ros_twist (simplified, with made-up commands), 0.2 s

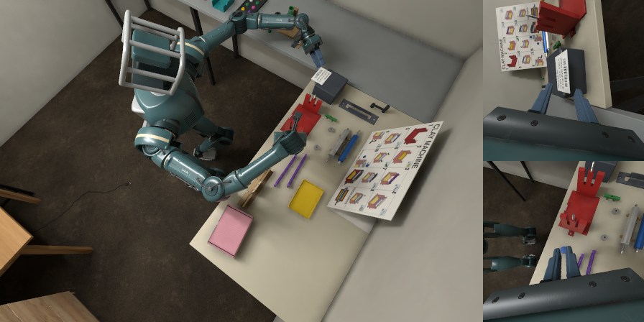R 541 -87 1036, -5 50 -86, 99 14 2, 10. L 643 359 944, 57 -68 -46, -20 43 -88, 42. Base. Camera 501 -526 1949, -12 32 -94, 98 20 -6

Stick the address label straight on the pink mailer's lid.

right_twist: {linear: {x: 0.000, y: 0.000, z: 0.000}, angular: {x: 0.00, y: 0.00, z: 0.00}}
right_gripper: {position: 0.010}
left_twist: {linear: {x: 0.030, y: -0.040, z: -0.021}, angular: {x: 0.00, y: 0.00, z: 0.00}}
left_gripper: {position: 0.042}
cmd_vel: {linear: {x: 0.000, y: 0.000}, angular: {z: 0.00}}
